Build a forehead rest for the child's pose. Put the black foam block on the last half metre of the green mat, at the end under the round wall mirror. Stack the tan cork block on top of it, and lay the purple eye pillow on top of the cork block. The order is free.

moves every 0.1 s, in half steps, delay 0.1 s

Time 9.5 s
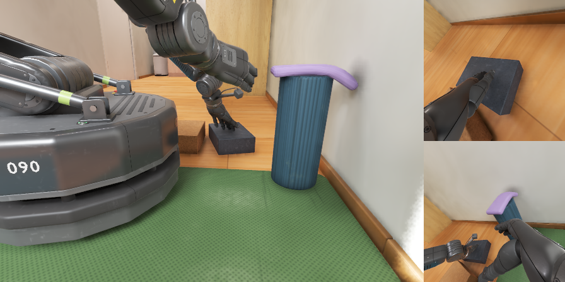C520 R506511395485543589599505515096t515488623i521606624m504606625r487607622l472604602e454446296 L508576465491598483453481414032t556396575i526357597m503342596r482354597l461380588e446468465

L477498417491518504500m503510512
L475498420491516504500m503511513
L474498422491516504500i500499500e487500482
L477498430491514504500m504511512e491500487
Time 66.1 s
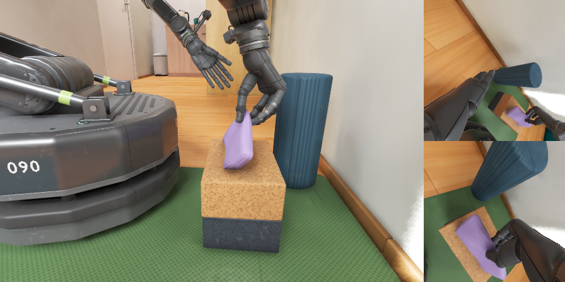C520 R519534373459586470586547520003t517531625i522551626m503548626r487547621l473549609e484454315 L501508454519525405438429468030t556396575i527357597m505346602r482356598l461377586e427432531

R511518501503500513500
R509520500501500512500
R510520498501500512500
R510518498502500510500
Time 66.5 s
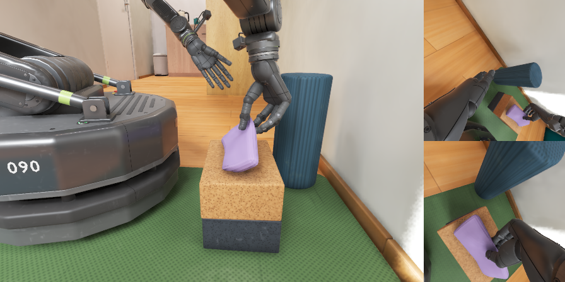C520 R521539373452582471581555520003t517531625i522551626m503548626r487547621l473549609e487455319 L501508454519525405438429468030t556396575i527357597m505346602r482356598l461377586e427432531

R510518498502500510500
R507518499502500510500
R509516500502500510500
R504510500
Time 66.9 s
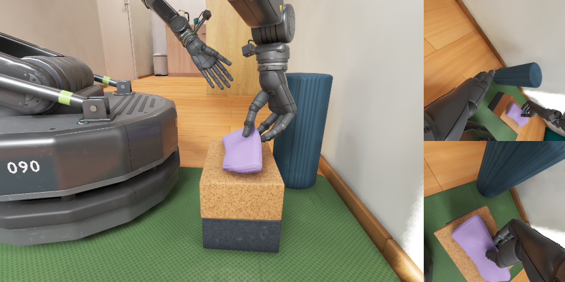C520 R523543373445578472576561521003t517531625i522551626m503548626r487547621l473549609e490456323 L501508454519525405438429468030t556396575i527357597m505346602r482356598l461377586e427432531

hold
hold
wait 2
Rt499518494i498491496m502497497r500502501l499503500
Rt498505498i499505501m500510500r499513502l497512502
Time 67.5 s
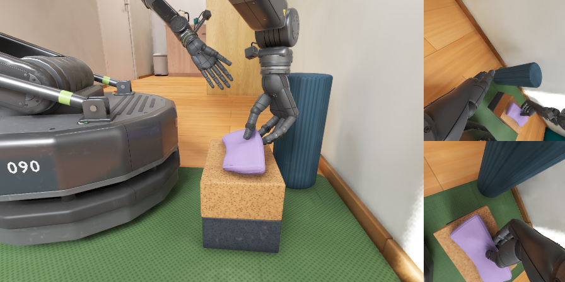C520 R523544373444578472576562521003t517531625i522551626m503548626r487547621l473549609e490456324 L501508454519525405438429468030t556396575i527357597m505346602r482356598l461377586e427432531

Rt498490499i500519501m501520500r499522501l498523501
Rt498484499i500523499m500522499r500525501l500525500
Rt499482500i500522498m501517498r502518498
Rt499489500i499517496m501517497r501511498l501509499
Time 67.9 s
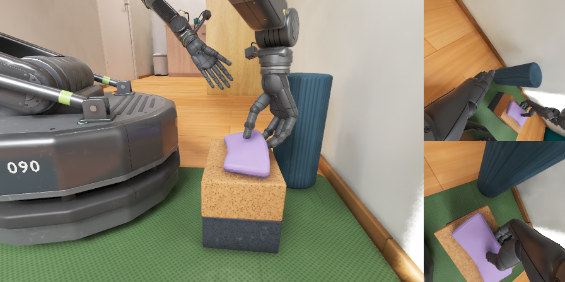C520 R523544373444578472576562521026t515525624i521567627m504566626r486567623l470569611e490456324 L501508454519525405438429468030t556396575i527357597m505346602r482356598l461377586e427432531

Rt500496500m501513498l501505499
R500498500i500501500r500502500
Rt500501500i501496502m500500501
Ri501494502m499495501
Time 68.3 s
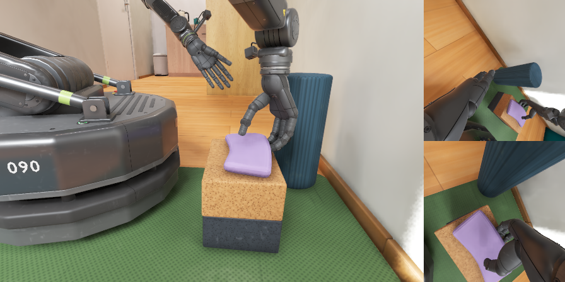C520 R523544373444578472576562521054t515515624i521582624m505585624r488579621l472580609e490456324 L501508454519525405438429468030t556396575i527357597m505346602r482356598l461377586e427432531

Ri500495501m499494501
Ri500496500m500496501
hold
Ri500498500
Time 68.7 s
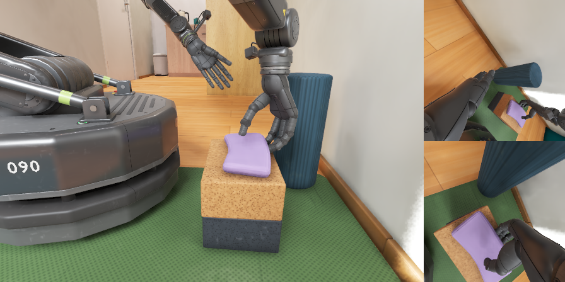C520 R523544373444578472576562521047t515516624i521577626m504579625r488578622l472580609e490456324 L501508454519525405438429468030t556396575i527357597m505346602r482356598l461377586e427432531

Rm500499500
hold
R507496499i499500500
R519494498499500497500
R529490496
R530490497500500496500
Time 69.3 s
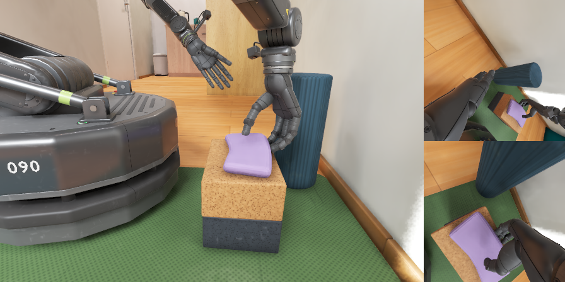C520 R527543373445578471576561521047t515516624i520577626m504578625r488578622l472580609e492456325 L501508454519525405438429468030t556396575i527357597m505346602r482356598l461377586e427432531

R530490497i501500500
R530490497500500496500
R531482495499500493500i501501500
R529474492500500491500
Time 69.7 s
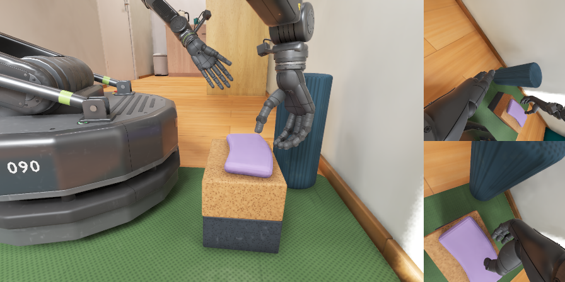C520 R533541372448580471578559520047t515516624i521577626m504578625r488578622l472580609e494455325 L501508454519525405438429468030t556396575i527357597m505346602r482356598l461377586e427432531

R522456487499500488500e507482472
R510440480497500483500e496478453
R497426474497500479500e484476438
R483420467498500477500e474474431
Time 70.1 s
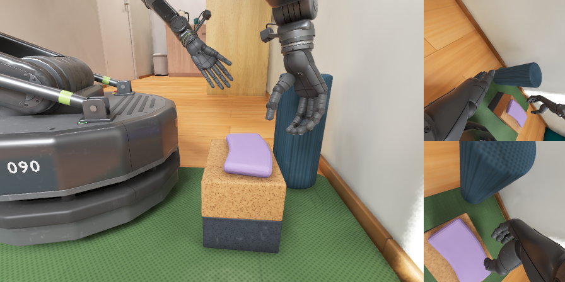C520 R536530369457585470585549520047t515516624i521578626m504578625r488578622l472580609e493451316 L501508454519525405438429468030t556396575i527357597m505346602r482356598l461377586e427432531

R472416457499500475500e467466423
R463416448497500474500e460456418
R456416440496500476500
R454418439496500476500
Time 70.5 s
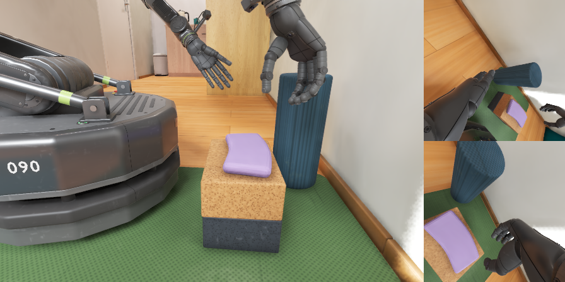C520 R531515360472591469592535520047t515516624i521578626m504578625r488578622l472580609e488445304 L501508454519525405438429468030t556396575i527357597m505346602r482356598l461377586e427432531

R456426445497500479500
R465442458499500484500
R478462471499500488500
R491484487
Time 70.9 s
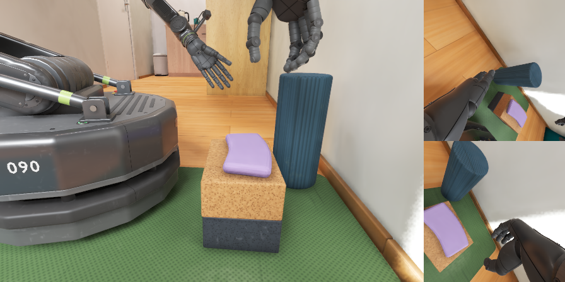C520 R524501349486594468596520519047t515516624i521578626m504578625r488578622l472580609e479431288 L501508454519525405438429468030t556396575i527357597m505346602r482356598l461377586e427432531

R497496496
hold
hold
hold
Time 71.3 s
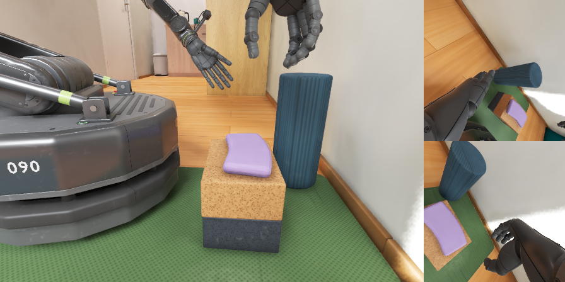C520 R524501349487594468596520519047t515516624i521578626m504578625r488578622l472580609e478431287 L501508454519525405438429468030t556396575i527357597m505346602r482356598l461377586e427432531

hold
hold
hold
hold
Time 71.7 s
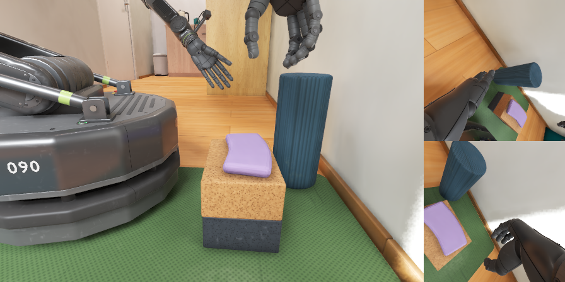C520 R524501349487594468596520519047t515516624i521578626m504578625r488578622l472580609e478431287 L501508454519525405438429468030t556396575i527357597m505346602r482356598l461377586e427432531

done
